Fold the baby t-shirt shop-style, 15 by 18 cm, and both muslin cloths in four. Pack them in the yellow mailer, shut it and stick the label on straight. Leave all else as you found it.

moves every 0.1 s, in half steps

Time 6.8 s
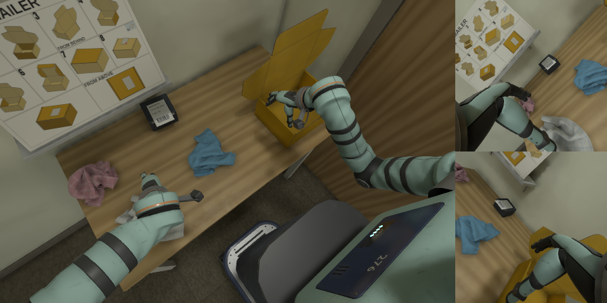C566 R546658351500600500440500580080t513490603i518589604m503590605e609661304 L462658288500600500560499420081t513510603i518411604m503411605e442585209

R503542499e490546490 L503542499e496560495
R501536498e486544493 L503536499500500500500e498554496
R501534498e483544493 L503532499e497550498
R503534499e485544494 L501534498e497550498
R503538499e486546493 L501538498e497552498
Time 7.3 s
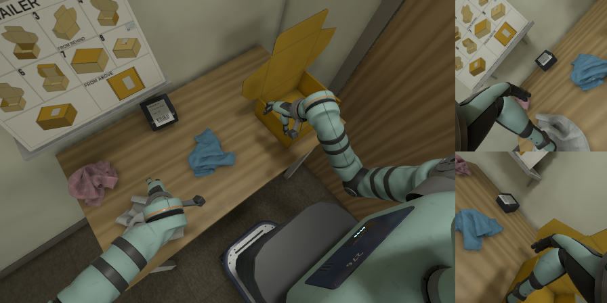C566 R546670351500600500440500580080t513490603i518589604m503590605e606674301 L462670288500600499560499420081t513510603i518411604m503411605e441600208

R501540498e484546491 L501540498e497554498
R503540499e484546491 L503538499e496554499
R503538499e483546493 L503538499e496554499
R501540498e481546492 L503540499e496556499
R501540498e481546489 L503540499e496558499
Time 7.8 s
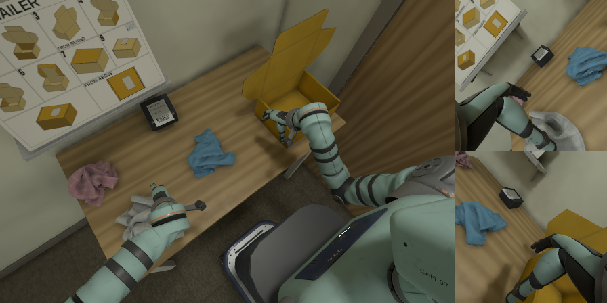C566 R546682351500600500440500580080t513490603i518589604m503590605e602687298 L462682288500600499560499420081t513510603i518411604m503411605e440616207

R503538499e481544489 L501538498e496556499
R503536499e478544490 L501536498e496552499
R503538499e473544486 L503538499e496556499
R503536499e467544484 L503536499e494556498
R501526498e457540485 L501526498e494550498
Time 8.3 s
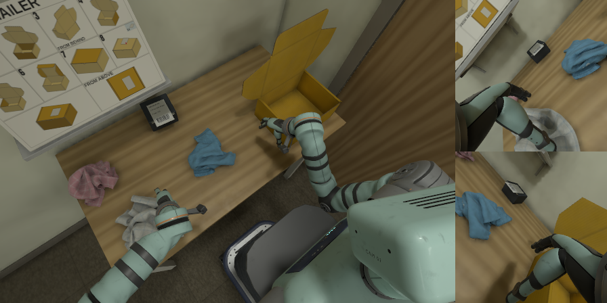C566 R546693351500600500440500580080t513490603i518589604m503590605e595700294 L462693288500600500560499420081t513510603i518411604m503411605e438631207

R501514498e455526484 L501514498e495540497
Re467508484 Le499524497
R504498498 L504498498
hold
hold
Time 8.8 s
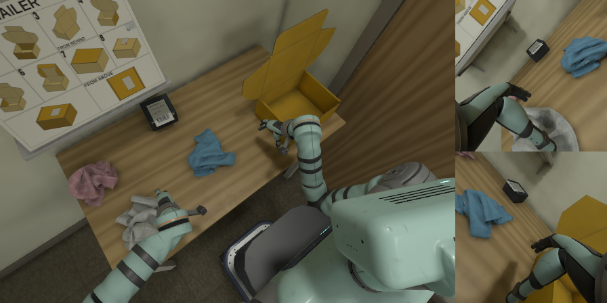C566 R546695351500600500440500580080t513490603i518589604m503590605e588703290 L462695287500600500560500420081t513510603i518411604m503411605e438636206

hold
R493502503500498500500t500502501i500498501m500498500 L504500505500506500500t500498501i500502501m500502500
R487502505500496500500t500507501i500493501m500492500e510502517 L509502508500514500500t500493501i500507501m500508500
R479504505500494500500t500511501i500489501m500488500e520502531 L514504512500520500500t500489501i500511501m500512500
R475506507500494500500t500512500i500488500m500488500e526500540 L516504516500526500500t500488500i500512500m500512500
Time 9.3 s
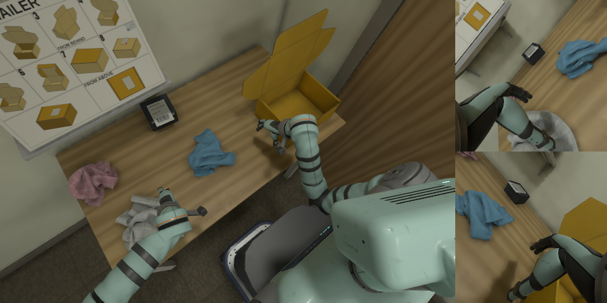C566 R544695351500600500438500579078t513494604i518584605m503585605e590703294 L463696289500600500554499416078t513506604i518416605m503415605e438637207

R473506511499492502500t500512500i500489500m500488500e526498543 L515504517502528501500t500488500i500511500m500512500
R473506511499492502500t500512500i500489500m500488500e525496544 L515504517502530501500t500488500i500511500m500512500
R472506509502492501500t500512500i500489500m500488500e524494546 L516504516500530500500t500489500i500511500m500512500
R470506508502492501500t500511500i500494500m500497500e524492546 L516504516500528500500t500489500i500506500m500503500
R471504507499492502500t500501500i500499500m500499500e521488546 L516504516500528500500t500499500i500501500m500501500
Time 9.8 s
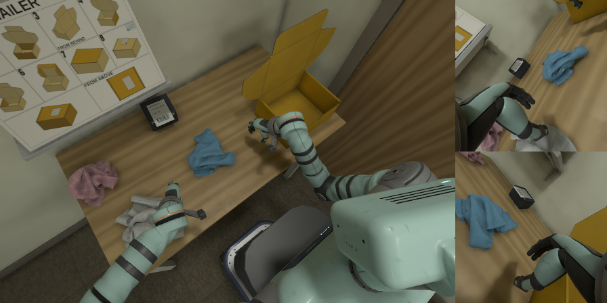C566 R534698354501600500432500573040t513513604i518566605m503566605e596702306 L467698294500600500527500404041t513487605i518434605m504434605e438637208

R473504508499492502500t500501500i500498500m500498500e520486548 L515504517500528500500t500499500i500502500m500501500
R473504511499492502500t501515497i500488498m500492498e517484549 L515504517500528500500t501485497i500512498m500508498
R472506509499492502500t500501500i500498500m500498500e514482544 L515504517500528500500t500499500i500502500m500502500
R472506509502492501500t500508499i500495499m500497499e504484532 L516504516501530498500t500492499i500505499m500503499
R473504508502492501500t499493501i500505501m500502501e494488523 L516504516501530498500t499507501i500495501m500498501
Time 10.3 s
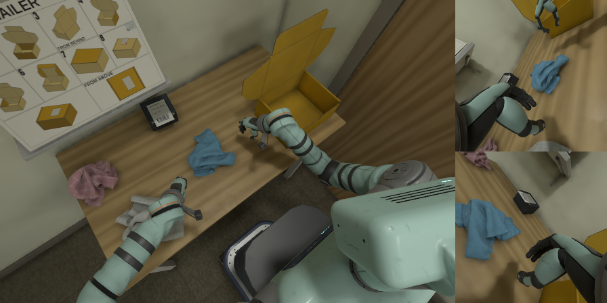C566 R526700357501600500427500568030t513519604i518561605m503563605e599697318 L470699299500600500499500400030t513481604i518439605m504437605e438638212

R473504508499492502500 L516504516500528500500
R470504508499492502500 L516504516500528500500
R470504508500492500500t500497500 L515504517500528500500
R472504509502492501500 L515504517500528500500
R473504508502492501500 L516502516500528500500
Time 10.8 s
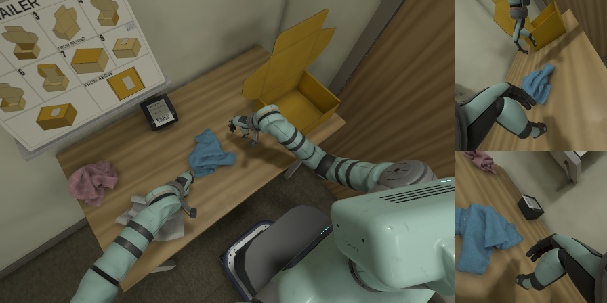C566 R518701359501600500422501563037t512515604i518564606m503564605e595694322 L474701304500600500475500403037t512485604i518436606m504436605e438638218

R473504508500492500500 L516502516500530500500
R473504508499492502500 L516504516500530500500
R472504509501492503500 L515504517502528501500
R472504509502492501500 L516504516502528501500
R472504509500492500500 L516504516500528500500
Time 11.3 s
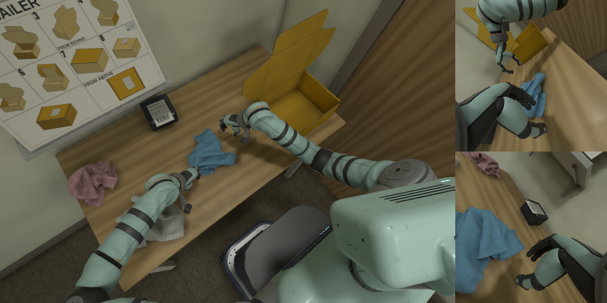C566 R508704362500600500417500556037t512514604i518564606m503564605e590691325 L478703309500600500447500415037t512486604i518436606m504436605e439639225

R473504508500492500500 L516504516500530500500
R473504508502492501500 L513504516500530500500
R470504508501492503500 L515502517500528500500
R470504508499492502500e484478520 L516502516500528500500
R471502507500492500500e485476521 L516504516500528500500
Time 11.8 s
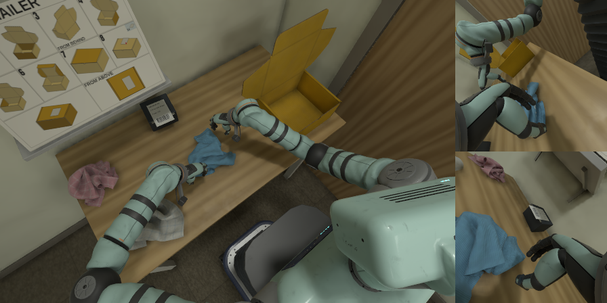C566 R500706364500600500413500550037t512514604i518564606m503564605e585687329 L481705314500600500426500433037t512486604i518436606m504436605e441643233

R473504508502492501500 L516504516500528500500
R473504508502492501500 L516504516502528501500
R472502509500492500500 L516504516502528501500
R472504509499492502500 L513504516500530500500
R473504508499492502500 L513502516500528500500
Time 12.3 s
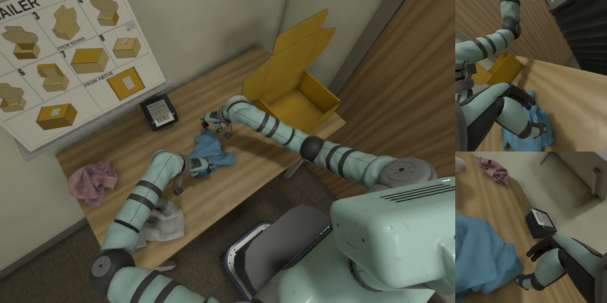C566 R491708367500600500410500543037t512514604i518564606m503564605e579681332 L485707319500600500410500456037t512486604i518436606m504436605e445647243

R479502505502494501500 L512500514500522500500
R486500503502496501500 L509500508500516500500
R493498500 L506498502
hold
L501498498501500503500
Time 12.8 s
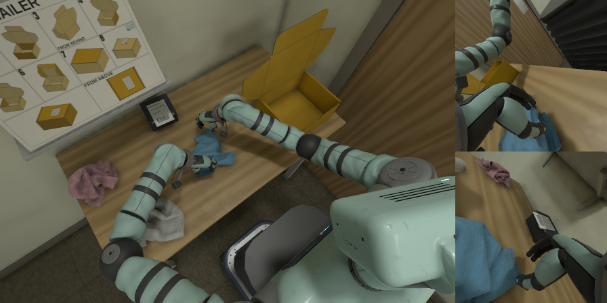C566 R487709368500600500408500540037t512514604i518564606m503564605e576679333 L486707322501600500405501468037t512486604i518436606m504436605e448649247

hold
L503498499500500500500
hold
R503500499 L501506498502500501500
R500506500e502492508 L499514497506500502500
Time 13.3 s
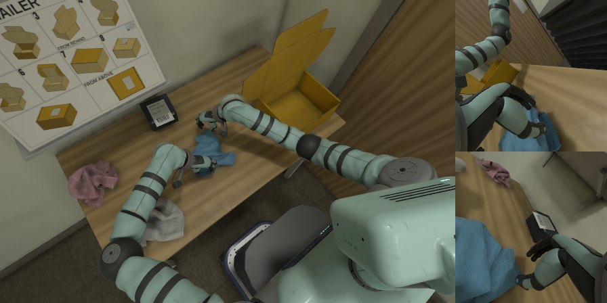C566 R487709368500600500408500540037t512514604i518564606m503564605e576679333 L486708322500600500405500468037t512486604i518436606m504436605e448649247

R500512500e504490512 L501522496510500502500
R502514501e503494509 L501530496512500504500
R503516499 L499530497512500504500
R501518498 L499528497512498504500
R501520498 L501522498514498505500
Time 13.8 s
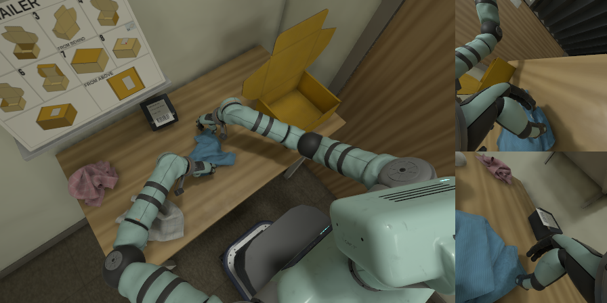C566 R487713368500600500408500540037t512514604i518564606m503564605e577679334 L486715322497599510405500468037t512486604i518436606m504436605e448655243

R503520499 L500520500512500504500
R501520498 L499516509
R503522499 L497514518502500501500
R503516499 L496510519
R501512498 L497504515
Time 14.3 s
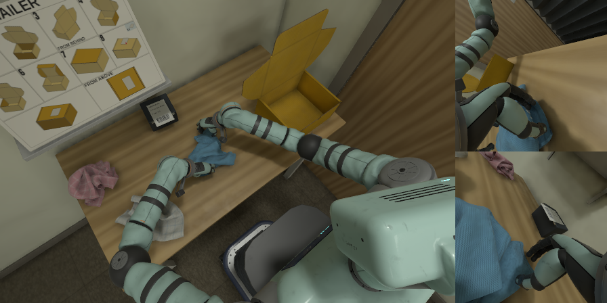C566 R487720368500600500408500540037t512514604i518564606m503564605e577680333 L485721325495599516405501468037t512486604i518436606m504436605e450659244

L497498508
R502498497 L502496501
hold
hold
L501498498
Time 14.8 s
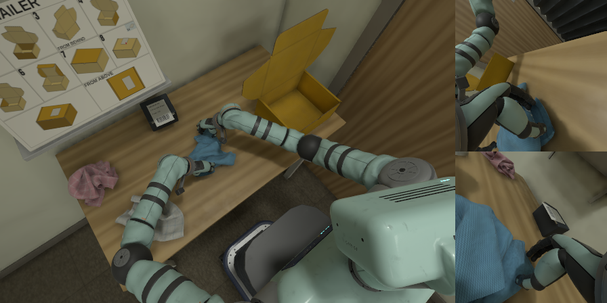C566 R487721368500600500408500540037t512514604i518564606m503564605e577680333 L484722326495599516405500468037t512486604i518436606m504436605e451659245

R501498498 L501500498
R501500498 L500502500
R501502498 L502502501
R501502498 L503502499
R503502499
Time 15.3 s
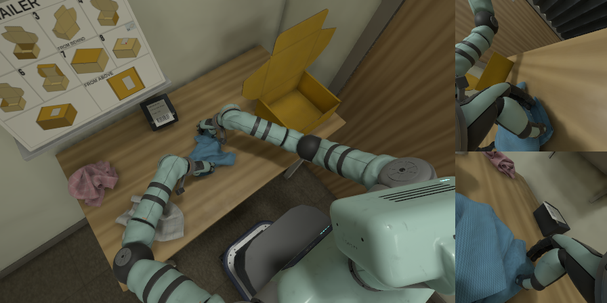C566 R487722368500600500408500540037t512514604i518564606m503564605e577680332 L484723327495599516405500468037t512486604i518436606m504436605e451660246

R503502499 L501500498
R504502498 L501500498
R502500497
R501498498 L501498498
R501498498 L501500498
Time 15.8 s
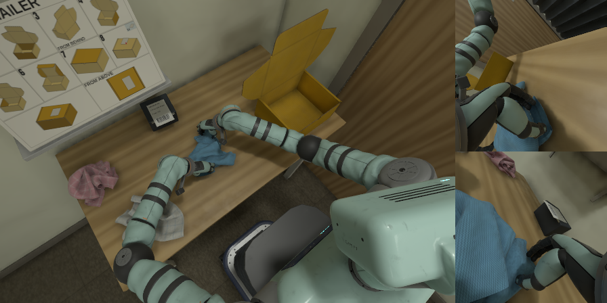C566 R487723368500600500408500540037t512514604i518564606m503564605e577680332 L484723327495599516405500468037t512486604i518436606m504436605e451660246

hold
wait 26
R503498499
R503502499 L503500499
R501502498
R501502498
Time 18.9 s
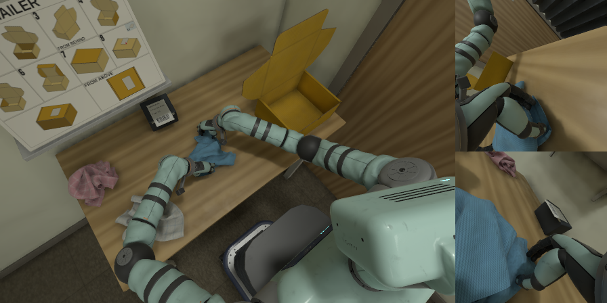C566 R487724368500600500408500540037t512514604i518564606m503564605e577680332 L484724327495599516405500468037t512486604i518436606m504436605e452660246

R501502498 L501498498
R503502499 L500500500
R503502499
hold
L503498499
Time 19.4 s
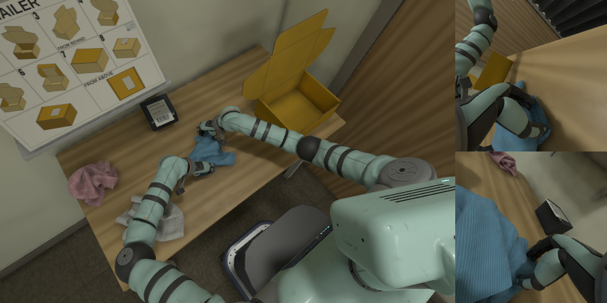C566 R487725368500600500408500540037t512514604i518564606m503564605e577680332 L484724327495599516405500468037t512486604i518436606m504436605e452661246

L503500499
R501500498 L501500498
R501502498
L501498498
R504500498498500499500i500501499 L503500499
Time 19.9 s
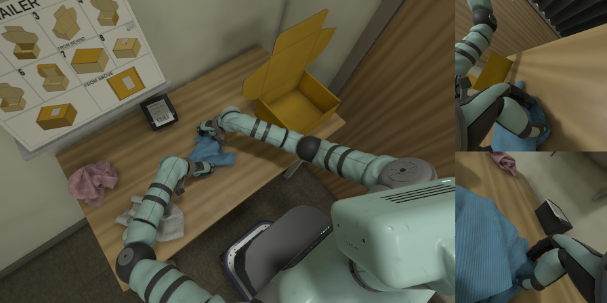C566 R487725368500600500408500540037t512514604i518564605m503564605e577680332 L484725327495599516405500468037t512486604i518436606m504436605e452661246

Rt501501500 L502500501
hold
L501500498
R501502498 L501500498
Rt501500501i500500501
hold
Lt501500500
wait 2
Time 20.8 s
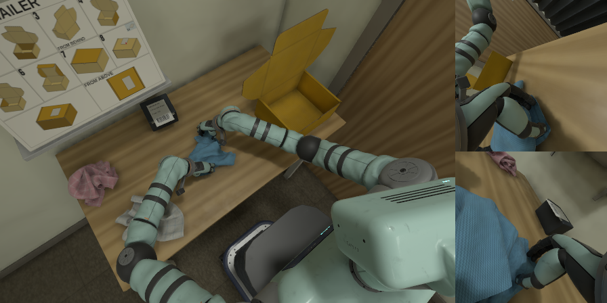C566 R487725368500600500408500540037t513515605i518564605m503564605e576680332 L484725327495599516405501468037t513485604i518436606m504436605e452661246

Rt500506499i500495500m500496500 Lt500495500i500505500m500505500
Rm500495500 Li500506500
Ri500495500 L500502500t500495500m500505500
Rt500505500i500495500m500495500 Lt500496500i500506500m500505500
Ri500495500m500496500 Lt500496500i500506500m500505500
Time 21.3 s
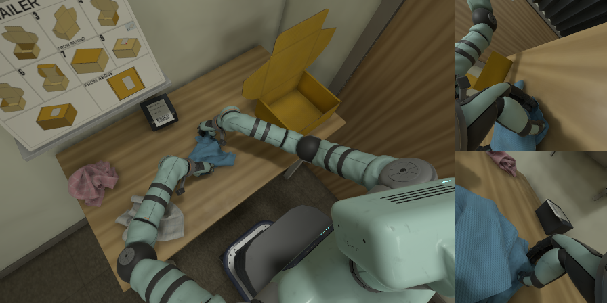C566 R487725368500600500408500540026t513520604i518559606m503558605e576680332 L484725327495599516405501468026t513480605i517442606m504442605e452661246

Rt500503500i500494500m500496500 Lt500496500i500506500m500505500
Rt500504500i500494500m500496500 Lt500496500i500507500m500505500
R503504499t500505500i500494500m500496500 Lt500495500i500507500m500505500
Ri500494500m500496500 Li500507500m500505500
Rt500505500i500493500m500496501 Lt500495500i501508499m500505500
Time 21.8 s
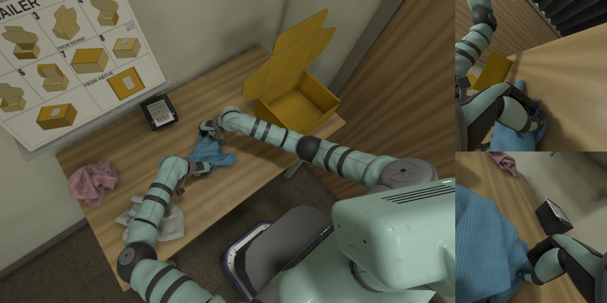C566 R487725368500600500408500540015t513524605i518552606m504552605e576680332 L484725327495599516405501468013t513475605i517450606m504449605e452661246

Rt500505500i500493500m500496501 Lt500495500i501508499m500505500
Rt500506500i500492499m500495500 Lt500495500i500507499m500505500
Rt500506500i500492499m500494500 Lt500494500i500506500m500506500
R504502498t500506500i500492499m500495500 Lt500494500i500505499m500506500
Rt500507499i500493498m500495500 Lt500493500i500506499m500506500
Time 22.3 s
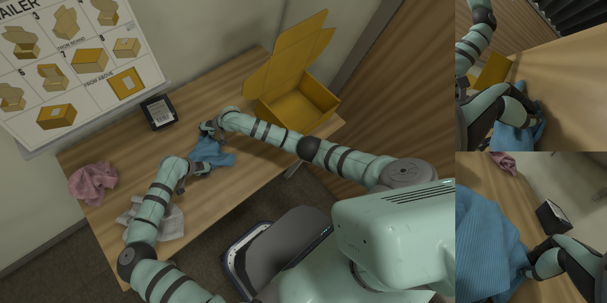C566 R487725368500600500408500540004t513528606i518545606m504546606e576680332 L484725327495599516405501468001t512471606i518457606m504457606e452661246

R503504499t500508499i500493498m500494500 Lt500492499i500501499m500506499
Rt500504499i500497499m500494499 Lt502484494i498510496m500505497
Rm500494499 Lt504468485i497520490m501512494
Rt501518494i498489495m500495497 Lt507456473i496528483m502516490
Rt504533485i497479489m501491494 Li497528482
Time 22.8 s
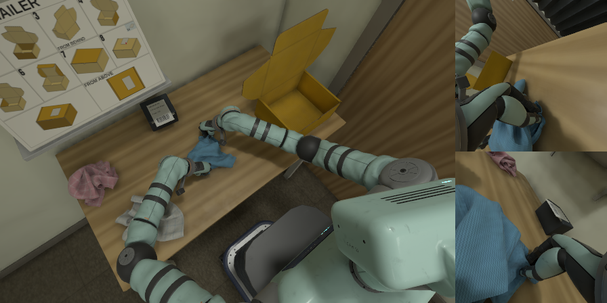C566 R487725368500600500408500540001t512528606i517542605m503542606e576680332 L484725327495599516405500468000t512469606i518458605m503461605e452661246

R503502499t506544474i496472483m501487491 Lt507457473m502514491
Rt507544473i497472482
R503502499
R503504499
hold
R503502499
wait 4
R503504499
hold
hold
R503502499 L501504498
hold
L501502498
R503504499
hold
hold
R503502499
hold
hold
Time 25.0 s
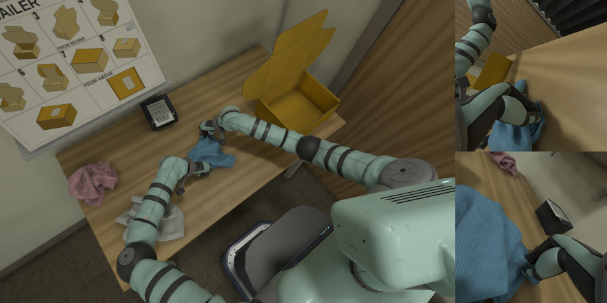C566 R487725368500600500408500540000t512530605i518542605m504542605e576680332 L484725327495599516405500468000t512468605i518458606m503461605e452661246

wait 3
R504494498500502500500 L501494498
R506484499500504500500 L501484496
R506470499500504500500 L500470493497500501500
R508458496502506501500 L500458490
R509454494502508501500 L500456490498500499500
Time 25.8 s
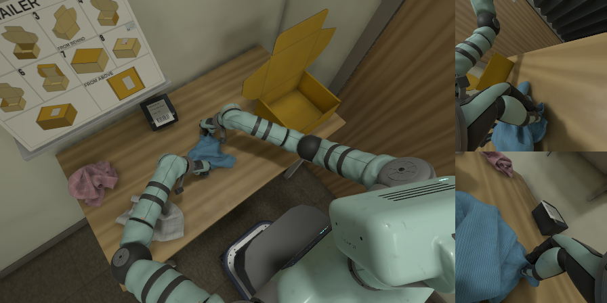C566 R488721368500600500409500542000t511530605i518541605m504542605e578681332 L484721326495599515405500468000t512468605i518458606m503461605e450658245

R509454494500508500500 L497456491
R508458496500506500500 L496458492497500501500
R509460497500506500500 L495458494496500499500
R511458495502508501500 L495458494497500498500
R512458494503510502500 L493460495497498498500
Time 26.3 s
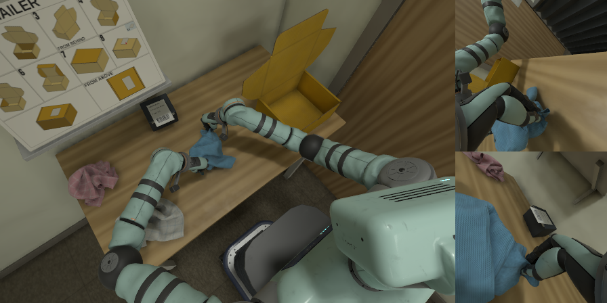C566 R490709367499600501413499549000t511530605i518541605m504542605e579681333 L482709324496599513406500467000t512468605i518458606m503461605e447651243

R515460493503510502500i496473483 L495460494
R515460493503510502500 L495460494498496499500
R513460492502510504500 L492460494496496499500
R513460492502510504500 L492460494496496499500
R514460490502510501500 L492460494
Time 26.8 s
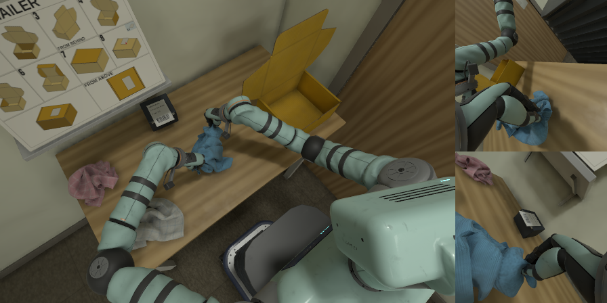C566 R493698366496600504418495557000t511531605i518540605m504542605e581682332 L480698322496599510407500464000t512468605i518458606m503461605e444645242

R514460490502508501500 L492458494498498499500
R516460491503508502500 L492460494497496498500
R517460490503510502500 L492460494e494472501
R518460488502510504500 L491460496496498499500
R518460488502510504500 L489460495496496499500
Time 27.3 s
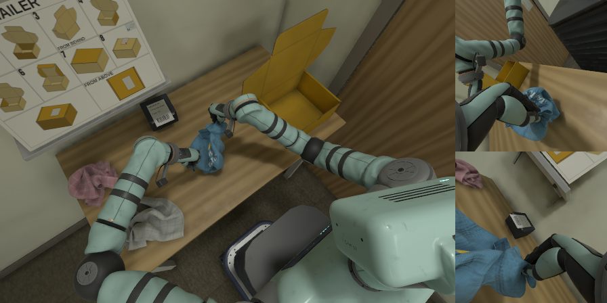C566 R497688363494600506424491564000t511531605i518540605m504542605e580683331 L477688321497600507408500462000t512468605i518458606m503461605e442638241

R518462488503510502500 L489462495497496498500
R521462488503510502500e502492508 L489462495
R521462488502510501500e509486518 L489462495497498501500
R521462488502510501500e502490511 L490462498496498499500
R521462488503508502500 L488462496497496498500
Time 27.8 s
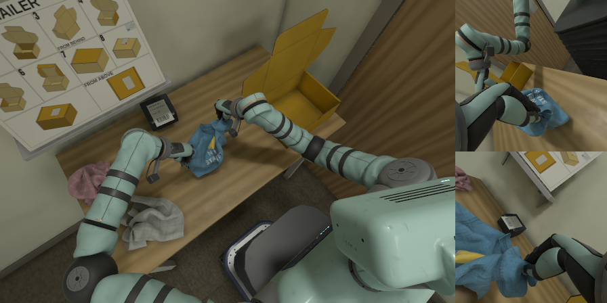C566 R502678361492599510431488571000t511531605i518540605m504542605e580682332 L473678320498600504409500459000t512468605i518458606m503461605e441632240

R522462486503508502500 L486462495498496499500
R521462483501510503500e493496500 L485462497497498501500
R521464483502510504500e499490509 L485462497496498499500
R525464486503510502500e494494505 L485462497497496498500
R525464486502510501500e491494503 L487466498498496499500
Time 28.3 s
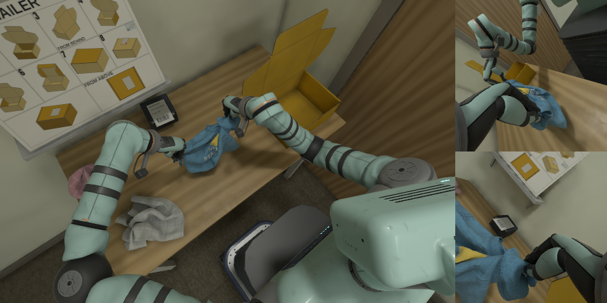C566 R507669357490599513437484576000t510531605i518540605m504542605e579681332 L469669319499600501410500457000t512468605i518458606m503461605e441626239

R519470487502508501500e493492503 L488470499497498501500
R514478490502506501500e498494503 L492478497
R509488494 L497488498
hold
R503496499
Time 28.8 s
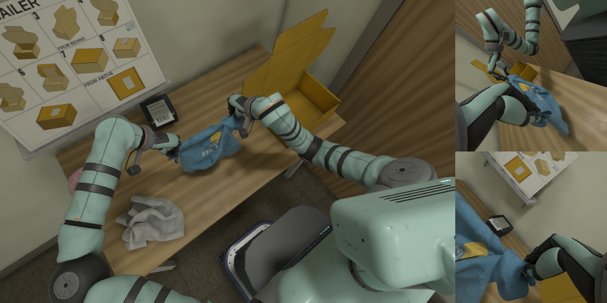C566 R511664355490598514441483579000t511531605i518540605m504542605e577680332 L466664319500600500411500455000t512468605i518458606m503461605e441624239

hold
hold
hold
hold
hold
hold
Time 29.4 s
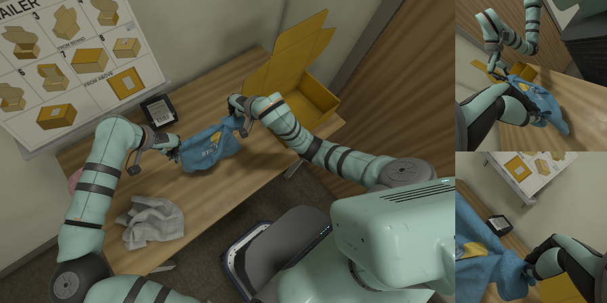C566 R511664355490598514441483579000t511531605i518540605m504542605e577680332 L466664319500600500410500455000t512468605i518458606m503461605e441624239

hold
hold
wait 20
R502488497e504488505 L504488498e503504502
R502472497e507470505 L504472498e506502502
R505456496502500501500e510454502 L502456497e510490502
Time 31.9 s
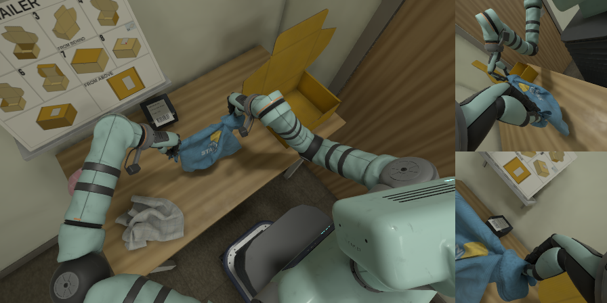C566 R511661355490598514441483579000t511531605i518540605m504542605e577678332 L466661319500600500410500455000t512468605i518458606m503461605e441624239

R505444496e509446501 L502446497502498501500e514480505
R504444498e507444500 L504446498e514474505
R501452498e509446501 L503454499500500500500e514472507
R503458499e512448504 L502458501e514470507
R503462499e513452502 L502462501e511472505
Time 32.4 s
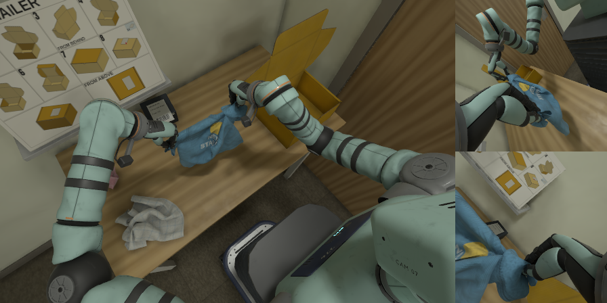C566 R511647355490598515441482579000t511531605i518540605m504542605e579663332 L466647319500600501411500455000t512468605i518458606m503461605e445616239

R501462498e512454501 L501462498e511472505
R501462498e512454501 L502462497e511472505
R503464499e513454502 L503466499e513474506
R503474499e519460501 L503474499e513480506
R503490499498500499500 Le508496506
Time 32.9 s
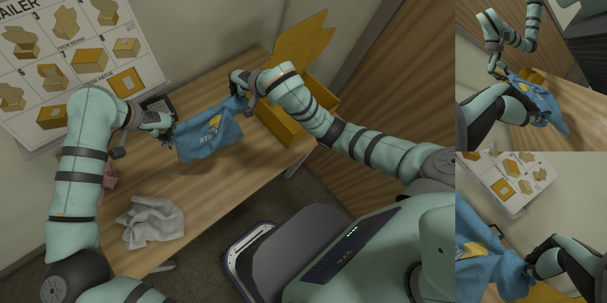C566 R511639355490598515441482579000t511531605i518540605m504542605e583651332 L466639319500600501411500455000t512468605i518458606m503461605e447609240

L501498498
hold
L502494501500500500500
L503494499
hold
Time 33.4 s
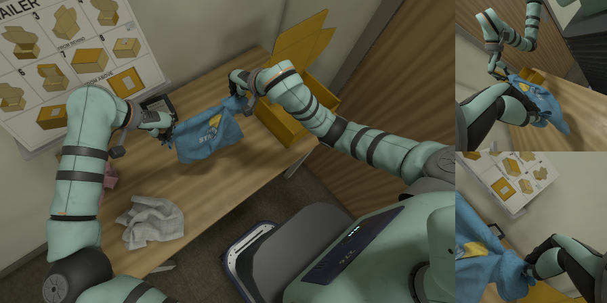C566 R511639355490599514441483579000t511531605i518540605m504542605e583651332 L466639319500600500411500455000t512468605i518457606m503461605e448609240

R504494498 L501496496
R507496500 L497496493
R512496504 L491496492
R515496506 L487496491
R518496505 L484496489498500499500
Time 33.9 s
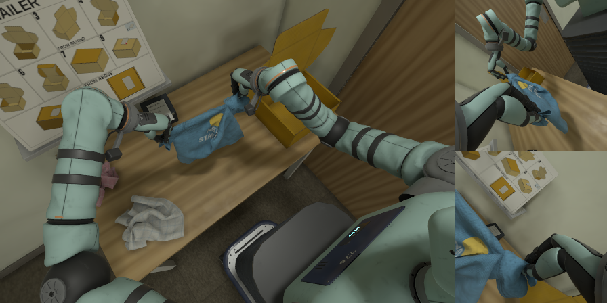C566 R512639356490598514441483579000t511531605i518540605m504542605e584651332 L464639318500600500411500455000t512468605i518457606m503461605e447609239

R518496505 L482496487
R518496505501500503500 L482496487
R518496505 L482496487
R517496507 L484496489499500502500
R515496506 L487496491
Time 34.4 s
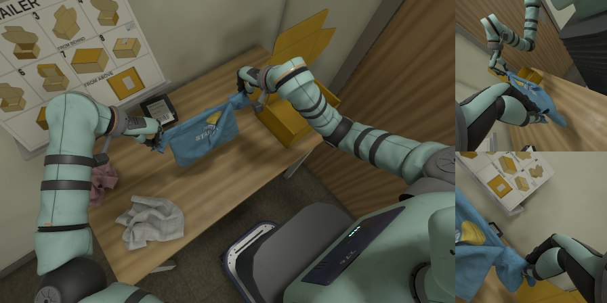C566 R516639358489598514441482579000t510531605i518540605m504541605e588652332 L459639315500600500411500455000t512467605i518457606m503460606e446609237

R512496504 L493496493
hold
hold
hold
hold
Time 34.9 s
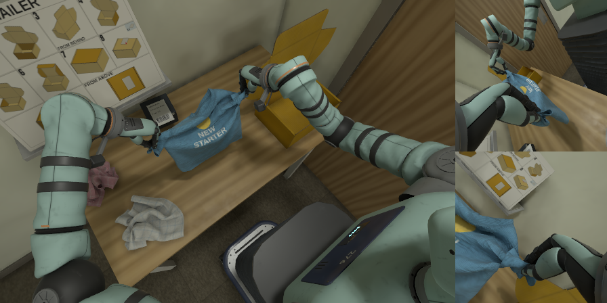C566 R518639359489598514441482579000t511531605i518539605m504541605e588652333 L458639314500600499411500455000t512467605i518457606m503460606e446609236

hold
hold
hold
hold
hold
